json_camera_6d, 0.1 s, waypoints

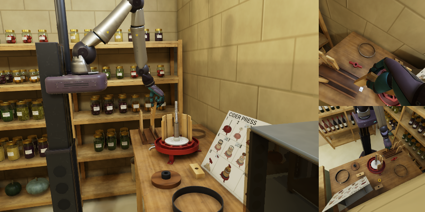R -26 -6 1389, -18 92 34, 97 12 21, 11, tips 15 33 125, 23 59 126, 6 59 125, -10 40 63, -22 39 57. Base. Camera 515, -3 -98 -20
{"arm": {"position": [-0.026, -0.006, 1.389], "rotation": [-0.157, -0.369, 0.916, 0.970, 0.115, 0.213], "gripper": 0.011, "thumb": [0.015, 0.033, 0.125], "index": [0.023, 0.059, 0.126], "middle": [0.006, 0.059, 0.125], "ring": [-0.010, 0.040, 0.063], "little": [-0.022, 0.039, 0.057]}, "base": [0.000, 0.000, 0.000]}

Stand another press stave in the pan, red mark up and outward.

{"arm": {"position": [-0.015, 0.006, 1.261], "rotation": [-0.158, -0.370, 0.916, 0.970, 0.117, 0.215], "gripper": 0.000, "thumb": [0.015, 0.035, 0.124], "index": [0.023, 0.057, 0.125], "middle": [0.006, 0.058, 0.125], "ring": [-0.010, 0.040, 0.063], "little": [-0.021, 0.039, 0.057]}, "base": [0.000, 0.000, 0.000]}
